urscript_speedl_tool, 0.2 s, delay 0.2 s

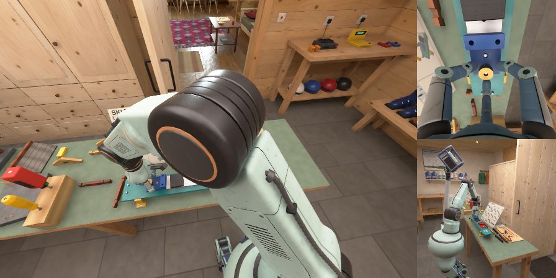R -246 581 233, 1 100 0, -40 0 -92, 39, tips 0 -27 147, 23 14 146, -24 14 147. Base. Head -9 52. Camera 678, 0 78 62, 100 0 0

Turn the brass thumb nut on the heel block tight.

speedl(in_tool([0.000, 0.000, 0.000, 0.02, 0.00, -2.07]), a=5)
rq_move(197)
set_thumb([0.000, 0.026, 0.000])
set_index([-0.020, -0.009, 0.000])
set_middle([0.029, -0.018, 0.000])
set_base([0.000, 0.000, 0.00])
set_head([0.00, 0.00])
